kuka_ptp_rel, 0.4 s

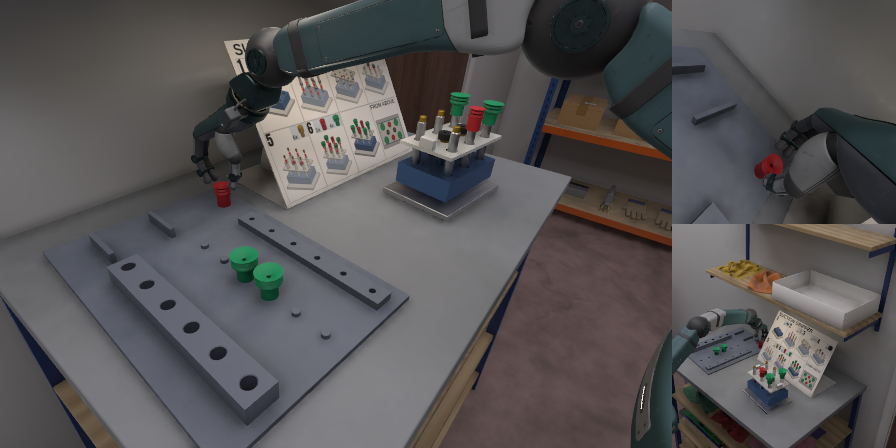R joints -15 52 56 35 0, 784 205 60, 0 0 -100, 97 25 0, 35, tips 15 21 124, 23 72 126, 6 72 126. Torso joints 480. Base. Camera 224 507 365, 57 -62 -54, -71 -70 5

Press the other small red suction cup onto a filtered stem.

PTP_REL {A1 0.04, A2 0.64, A3 0.83, A4 -1.46, A5 -0.03}
GRIP(20.5)
SET_thumb({thumb_x 0.1, thumb_y 4.6, thumb_z 0.1})
SET_index({index_x 0.0, index_y -7.7, index_z 0.0})
SET_middle({middle_x 0.0, middle_y -7.4, middle_z 0.0})
